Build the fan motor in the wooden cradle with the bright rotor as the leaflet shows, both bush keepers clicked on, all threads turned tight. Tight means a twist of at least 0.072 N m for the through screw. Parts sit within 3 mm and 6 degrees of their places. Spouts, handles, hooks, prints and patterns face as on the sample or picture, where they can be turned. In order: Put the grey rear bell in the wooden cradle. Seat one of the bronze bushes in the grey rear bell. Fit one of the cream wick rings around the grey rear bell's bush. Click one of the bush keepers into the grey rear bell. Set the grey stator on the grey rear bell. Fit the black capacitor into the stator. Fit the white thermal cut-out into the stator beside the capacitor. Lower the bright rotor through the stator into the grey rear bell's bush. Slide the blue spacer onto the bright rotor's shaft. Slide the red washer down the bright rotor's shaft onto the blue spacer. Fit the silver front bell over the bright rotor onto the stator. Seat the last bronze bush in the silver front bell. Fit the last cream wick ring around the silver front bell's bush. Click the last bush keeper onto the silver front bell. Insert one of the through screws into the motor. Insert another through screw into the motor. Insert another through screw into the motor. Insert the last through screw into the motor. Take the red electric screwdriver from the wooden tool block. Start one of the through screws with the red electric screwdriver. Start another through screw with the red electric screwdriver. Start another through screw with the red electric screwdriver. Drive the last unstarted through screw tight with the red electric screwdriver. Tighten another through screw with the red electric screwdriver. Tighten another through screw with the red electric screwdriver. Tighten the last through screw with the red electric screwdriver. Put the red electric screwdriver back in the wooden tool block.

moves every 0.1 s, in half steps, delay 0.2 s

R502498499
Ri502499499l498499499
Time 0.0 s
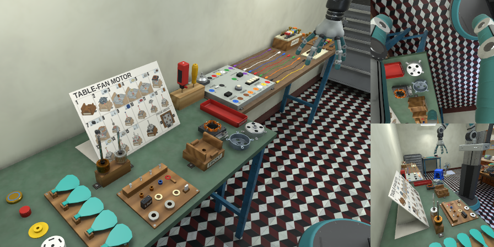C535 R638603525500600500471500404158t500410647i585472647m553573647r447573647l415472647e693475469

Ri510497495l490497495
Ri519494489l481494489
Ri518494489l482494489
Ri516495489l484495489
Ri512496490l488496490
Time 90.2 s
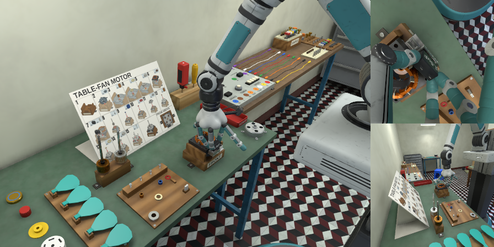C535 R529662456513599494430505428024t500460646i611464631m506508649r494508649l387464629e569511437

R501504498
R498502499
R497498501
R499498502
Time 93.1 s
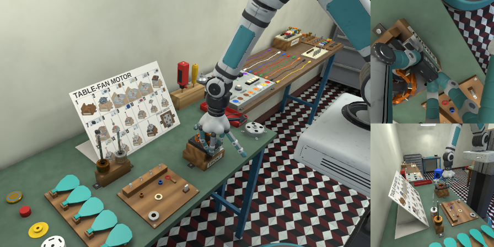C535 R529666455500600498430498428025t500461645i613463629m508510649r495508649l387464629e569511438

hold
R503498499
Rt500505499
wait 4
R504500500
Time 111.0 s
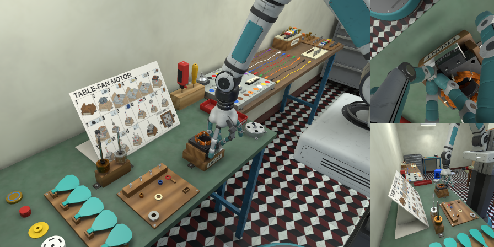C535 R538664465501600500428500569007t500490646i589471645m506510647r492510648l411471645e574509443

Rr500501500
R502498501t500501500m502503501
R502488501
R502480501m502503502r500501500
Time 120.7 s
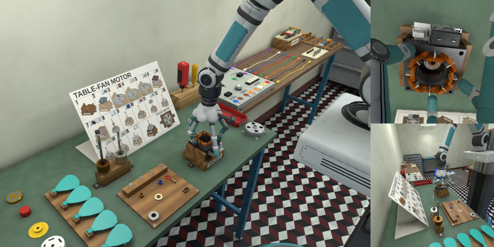C535 R524664470500600500400500502084t500450646i608465633m529540646r471540647l393465634e569514444

Rt500503500m498497500r502497500
Rt500504500m497496500r503496500
Rt500504500r503496500
Rt500504500m497496500r503496500
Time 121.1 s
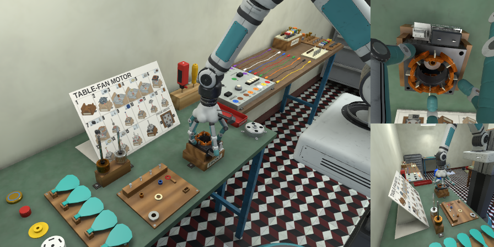C535 R524664470500600500400500502082t500451646i608465633m529539646r471540647l388463630e569514444

Rt500504500m497496500r503496500
Rt500504500m497496500r503496500
Rt500499500m499500500r500499500
Rt500509498i503499497m495493498r505493498l502501502
Rt500518494i500499500m490487495r510486494l505502505
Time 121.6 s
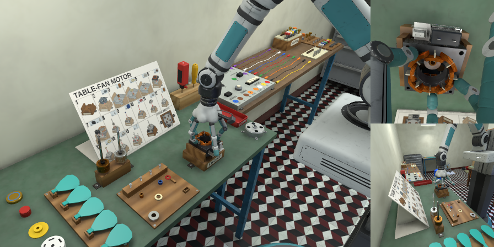C535 R524664470500600500400500502072t500455646i608465633m526535647r474536647l388463630e569514444

Rt500525491i497501503m487482492r514481492l506502505
Ri495501504l506502505
Ri494502504m487482492r513481492l506502505
Ri495502504m487482493l506502505
Ri496501503l506502505
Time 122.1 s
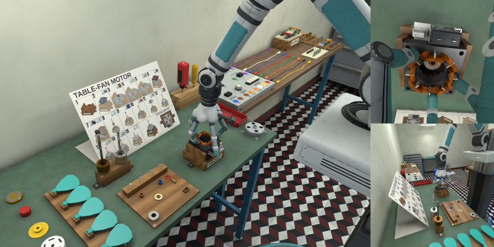C535 R524665470500600500400500502069t500457646i605466636m525534646r475535646l394466635e569514444

Ri495502504
Ri498501502
R501496498
hold
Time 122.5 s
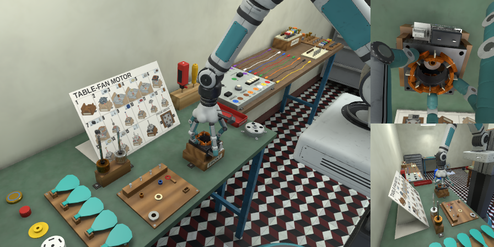C535 R524665470500600500400500502068t500457646i600468640m525534646r475534646l400468640e569514444

hold
R501496498500502500500
hold
R501496498
R501496498501502503500
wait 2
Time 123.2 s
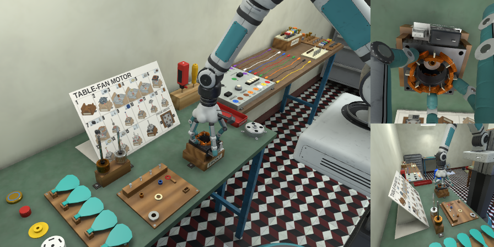C535 R524665470501600500400501503068t500457646i598468641m524533646r475534646l400468640e569514444

R503498499500500500500
hold
hold
hold
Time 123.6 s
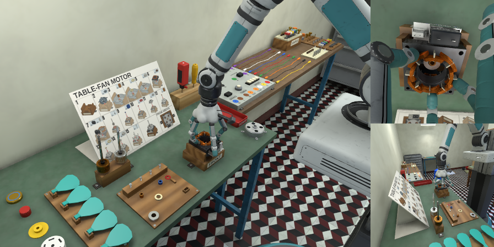C535 R524665470500600500400500503068t500457646i598468641m524534646r475534646l400468640e569514444

Rt500521493m490485494r512484494
Rt500509498i501500500m496494498r505493498
Rt500499500m500500501r500500501
Rm500501500r500501500
Rm500501500r500501500
Rt500500499i499500501m500501499r500501499
Rt500499500m501502500r499501500
Rt500495500i503499498m504505500r496504500l497499498
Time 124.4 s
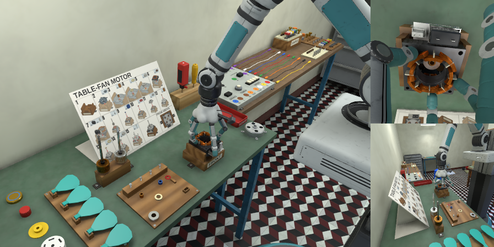C535 R524664470500600500400500503073t500454646i598469641m525535646r474536647l400468640e569514444

Rt500494501i508497494r497504500l494498495
Ri507498495
Rt500499500i510497492l490497492
Rt500501500i508497493l490497491
Ri507497493l491497493
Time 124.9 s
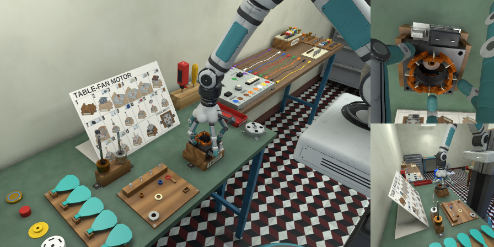C535 R524665470500600500400500503084t500449647i604466637m528540646r471540647l398467638e569514444

Ri504498496l493498494
Ri504499496l496499496
R502496501t500501500m500499500r501499500l497499497
R495480497t500504500m498496500r503496500
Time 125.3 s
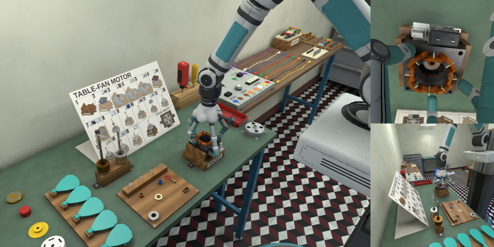C535 R524665470500600500400500503083t500450646i609464633m529540646r471540647l389464631e569514444

R485460494500502500500t500508500i503499497m496494500r505494500
R462448486t500510500m494492500r506492500
R437444481t500511500m493491500r507491500
R418444477500498500500t500511500m493491500r507490500
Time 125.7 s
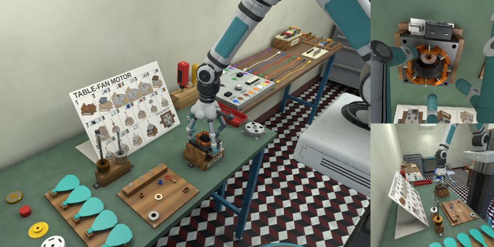C535 R522659469500600500400500504074t500455647i610465632m526536646r474536647l387464629e571512442

R415448475t500512500m493491500r507490500
R415450475t500512500m493491500r507490500
R415450475t500512500m493490500r507490500
R413452474t500511500m493490500r507490500
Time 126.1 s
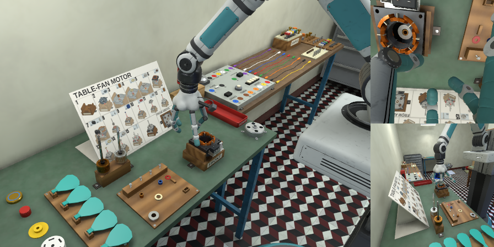C535 R504648463500600501400500503047t500469647i610465632m519526647r481526647l387464629e569511436

R411458473t500504498m498497498r503496498l501500501
R408466471t500501500m500499500r501499500l500499500
R405474471499498502500t500502500m499498500r502498500
R405480471t500503499m499498499r502498499l501500500
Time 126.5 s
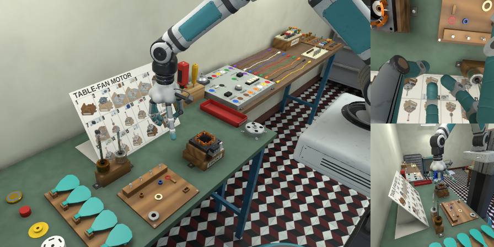C535 R484639458501600501400501503025t500480646i610465632m512517646r488516646l387464629e564515432

R405484471t500512494i500500499m493491495r507490494l503501503
R406486470t500501500i503499497m499499500r501499500l500501500
R411488473t500501500m499500500r501499500
R429490478t500505497i502499498m497496497r503495497l502501502
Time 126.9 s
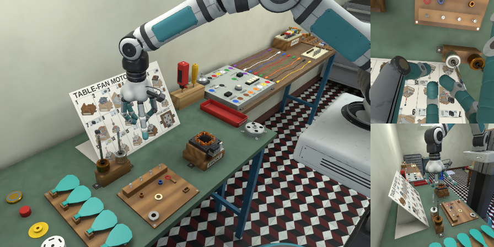C535 R463635451501600500400501502014t500486643i609465633m510513644r491512644l388463630e554526430

R446492484t500497502i504499496m501501502r498502502l498499498
R470492491t500501500i503499497m499499500r501498500l498499498
Rt500505498i501500499m497495498r503496498l501500500
Rt500497502i504498496m501501502r498503502l498499498
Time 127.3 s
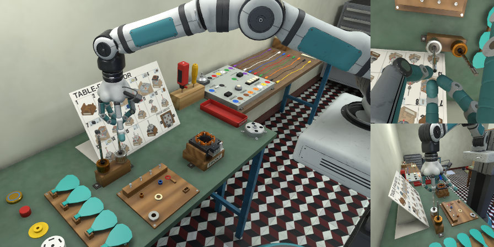C535 R448633447501600500400501502013t500487644i609465633m509513644r492511644l390464632e545541428

Rm502502502r497504502l497499497
Ri504499496l496499496
Ri504499496l497499497
R503506499l497499497
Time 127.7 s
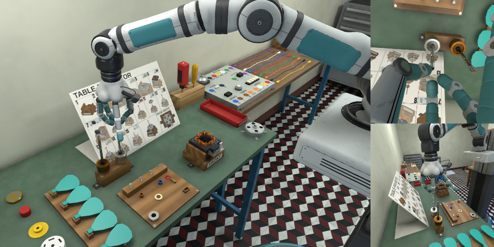C535 R448633447500600500400500502016t500484646i610464632m510513646r490513646l389464631e545543428

R504526500i502499498
R504548500
R504566500
R503574499i504499496
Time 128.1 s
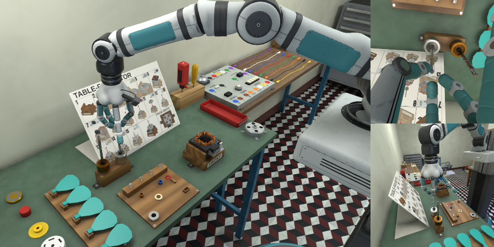C535 R448637447500600500400500502020t500482647i609465633m511514646r489514647l389464631e544544428

R504576500
R503570499
R503556499i502499498
R503540499
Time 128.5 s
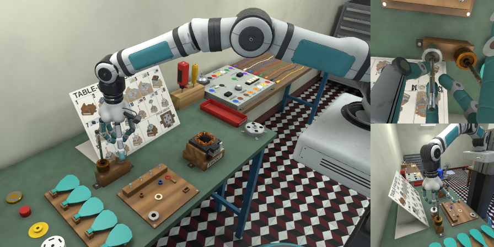C535 R448653447500600500400500502020t500482647i609465632m511514646r489515647l388464630e542552428

R504524500
R504514500i504499496
hold
hold
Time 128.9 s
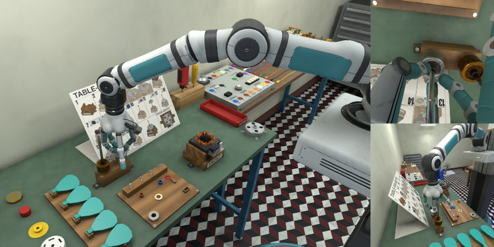C535 R448662447500600500400500502020t500482647i609464633m511514646r489515647l388464630e540559428

Rt500501500m499500500r501499500l499500499
Rt500505500m497497500r503496500
Rm497496500
Rt500505500r503496500l498499498
Rt500505500m497496500r503496500
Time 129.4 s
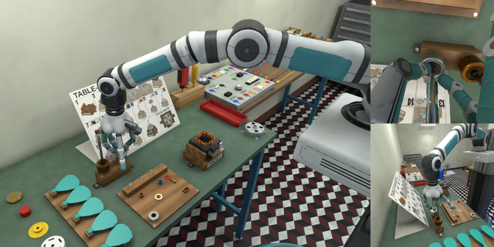C535 R448662447500600500400500502016t500485647i609465632m509513647r491513647l389464631e540559428

Rt500505500m497496500r503496500
Rt500502500m497496500r503495500
Rt500500499m496495499r504494501
Rt500504498m496495500r504495500
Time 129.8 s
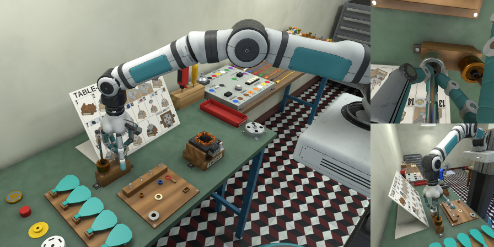C535 R448662447500600500400500502006t500489648i609465632m507509647r493509647l388464630e540559428

Rt500515492i501499499m493491493r507491492l501500501
Rt500524485i499500501m489485487r512484484l504501504
Rt500527480i495501504m487482482r514481480l507502506
Rt500525481i494502505l507503506
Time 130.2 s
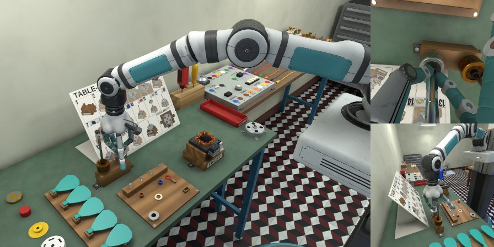C535 R448662447500600500400500502003t500490647i609464633m505507648r494507649l388464630e540559428

Rt500526482i493502505m487480484r514480483l506502505
Ri494502504m487480484l506502505
Ri496502503r514479483l506502504
Rt500525482i494502504l504501503
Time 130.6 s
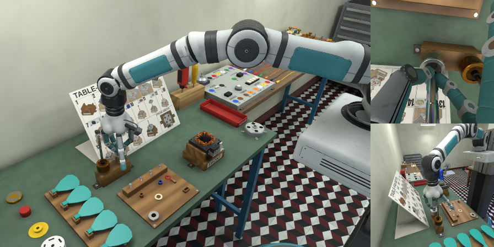C535 R448662447500600500400500502002t500492646i603466638m505508647r495507647l396466637e540559428

Ri494502504r514479482
R502476501i495501503l503501502
R503448499i497501502l501500500
R511418502
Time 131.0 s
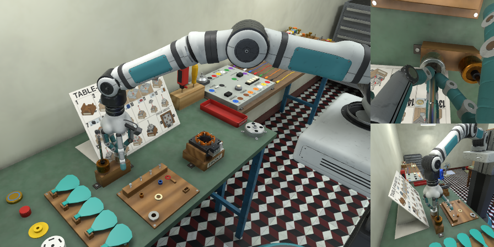C535 R448662447500600500400500502002t500492647i597469642m505508647r495508647l400467640e540560428

R524404507m487479483l501500500
R551422516l504502502
R579454524500502500500r514478482l506502503
R597476528500504500500
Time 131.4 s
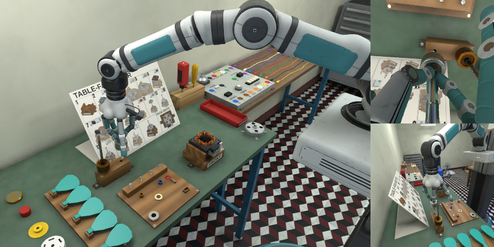C535 R451646448499600500400499502002t500492647i595469643m505508647r495508647l402468641e543547428

R605480530500506500500i501500499l505502503
R610482531
R610484531499504497500
R610484533499504497500i498501501l502501501
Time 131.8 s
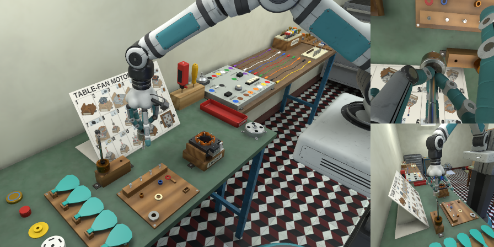C535 R471642454499600500400499505002t500492647i595469643m505508647r495508647l408470644e554526431

R610484533501504498500
R610482531500504500500
R610482531500504500500t500524483i497501501
R609484532501506498500
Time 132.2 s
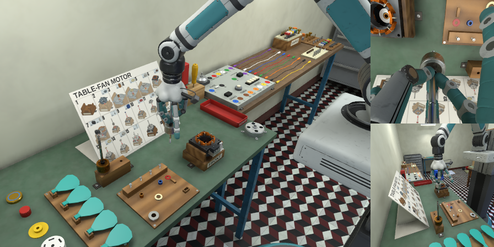C535 R495639461499600500400499508002t500492647i594470643m505508647r495508647l411471645e567512433

R606486533499506497500
R591490527i498500501m488479483r514478481
R568496519
R539498512
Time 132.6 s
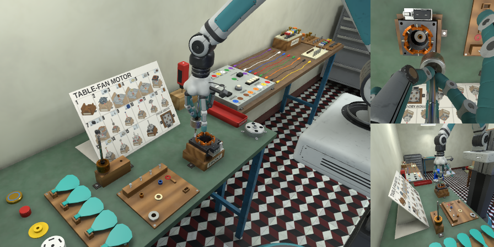C535 R517636468500600500401500512002t500492647i591471644m505508647r495507647l411471645e580502435

R518498506
hold
R503496499
hold
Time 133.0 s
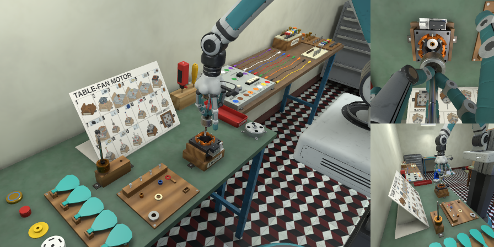C535 R524637470500600500401500512002t500492647i589471645m505508647r495507647l411471645e585499435

R501506503499502497500
R496526507493502491500
R490540508489500487500
R488546512488500486500
R491542511488500488500
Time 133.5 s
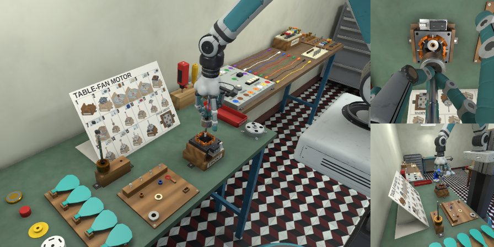C535 R524639470503600498401503513002t500492647i589471645m505508647r495507647l411471645e582502437

R496532507491500492500
R498520503496500495500
R499510502
R499504502
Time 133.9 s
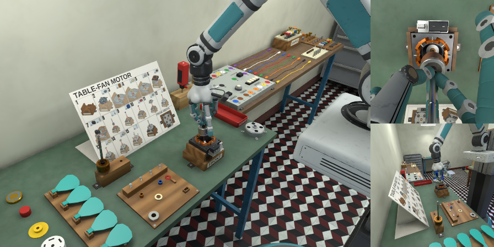C535 R522649472512599490402514512002t500492647i589471645m505508647r495507647l411471645e573511444

R500500504
hold
R503498499502500504500
R508496495506500506500
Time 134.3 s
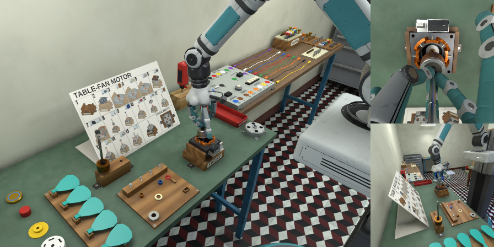C535 R521651473513599489402515512002t500492647i589471645m505508647r495507647l411471645e571513445

R509496493506500506500
R509496493505500508500
R509496493505500508500
R510496494508500507500
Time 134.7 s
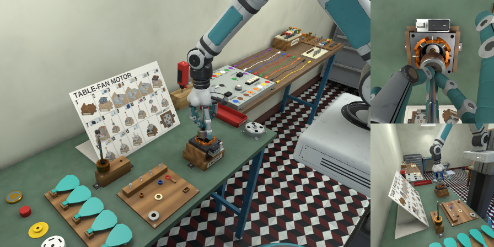C535 R521651472510599492401511512002t500492647i589471645m505508647r495507647l411471645e572511443

R510498494508500507500
R511500493505500508500t500523483m488478482r513477480
R511500493505500508500
R509500496504500505500
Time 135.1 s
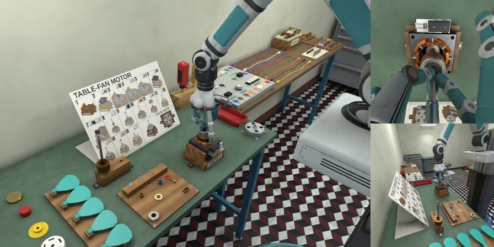C535 R523651471505600497401506513002t500492647i589471645m505508647r495507647l411471645e574509441

hold
Rt500524483m487479482r515482483
R503496499
hold
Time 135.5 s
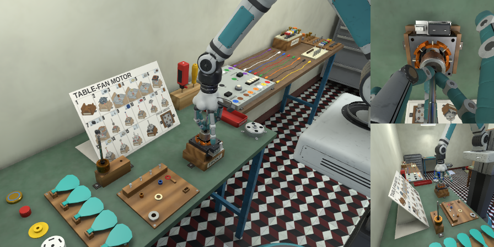C535 R524652470502600500401502513001t500491647i589471645m506507647r493504646l411471645e575507441

Rr516483483
R504500500
R504502500
R504506500
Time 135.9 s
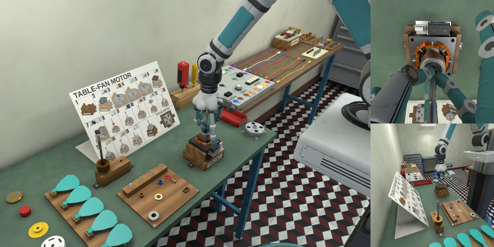C535 R524652470502600500401502513001t500492647i589471645m506507647r493504646l411471645e575507440

R503508499m487478482r517483483
R503508499
R503506499
R503496499r518484484
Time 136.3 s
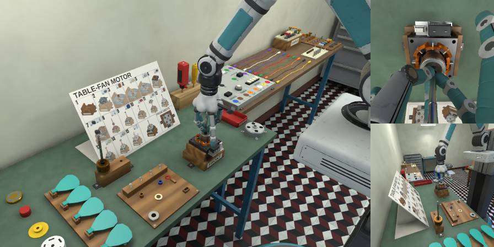C535 R524654470502600500401502513001t500492647i589471645m506507647r493505646l411471645e574508441

hold
hold
hold
hold
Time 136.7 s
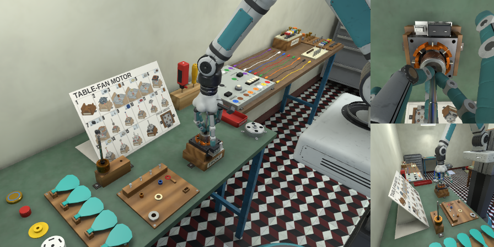C535 R524654470502600500401502513001t500492647i589471645m506507647r494505646l411471645e574508441

hold
R504494500
R504492500m486478481r519485483
R502494501
hold
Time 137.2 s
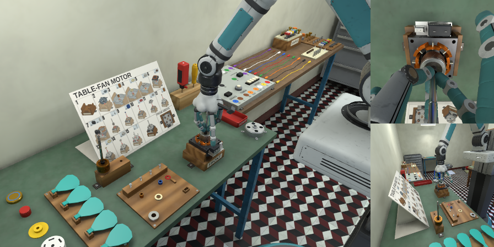C535 R524654470502600500401502513001t500492647i589471645m506507647r494505647l411471645e575508441

R502500501
R502504501
Rm484479481r517484484
R503502499
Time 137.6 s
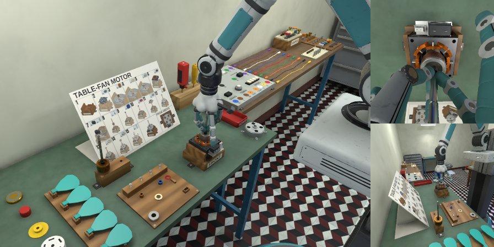C535 R524654470502600500401502513001t500492647i589471645m507507647r495506646l411471645e574508441

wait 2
R503496499m483479480r517485484
R503492499
R505492499
R507494500
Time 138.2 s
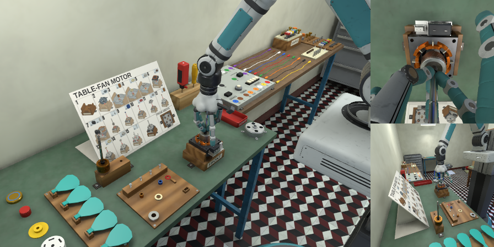C535 R524654470502600500401502513001t500492647i589471645m507507647r495506646l411471645e574508441

R507500500
R504504500
R503504499
hold
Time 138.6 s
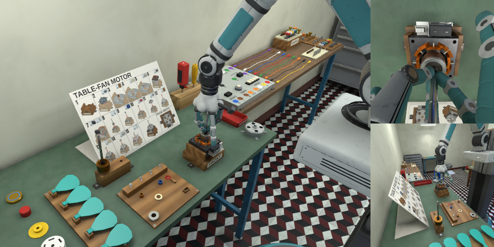C535 R524654470502600500401502513001t500492647i589471645m507507647r495506646l411471645e575508441

Rm482479480r518486485
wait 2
R504496500
R503492499
R502492497
R500494496
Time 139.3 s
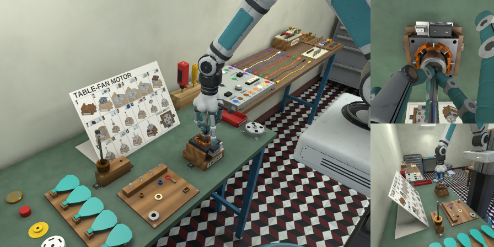C535 R525654470502600500401502513001t500492647i589471645m507507647r495506646l411471645e575508441

R501500498
R501504498t501523484m481479479
R503504499
hold
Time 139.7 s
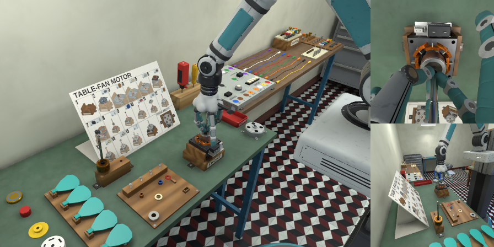C535 R524654470502600500401502513001t500492647i589471645m507507647r495506646l411471645e574508441

hold
R503496499
R504492500
R503492502
R504494505
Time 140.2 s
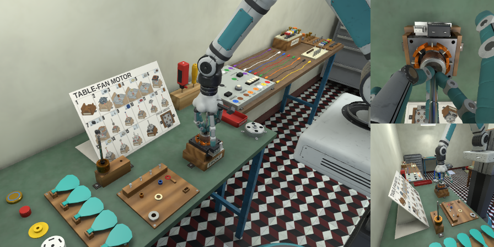C535 R524654470502600500401502513001t500492647i589471645m507507647r495506647l411471645e574508441

R504500505t501523484m481478478
R503504502
R502504501
R503502499t501523484m480478478r518486485
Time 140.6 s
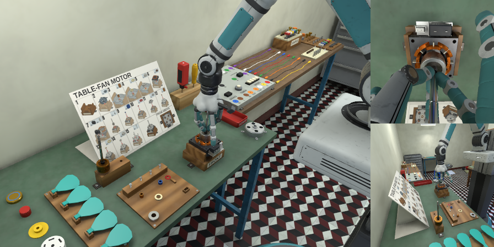C535 R524654470502600500401502513001t500492647i589471645m507507647r495506647l411471645e575508441

Rt501523484
Rt501523484
Rt501523484m480478477
R503496499t501523484
R503492499t501523484
R504492498t501523484
R505494496t502523484
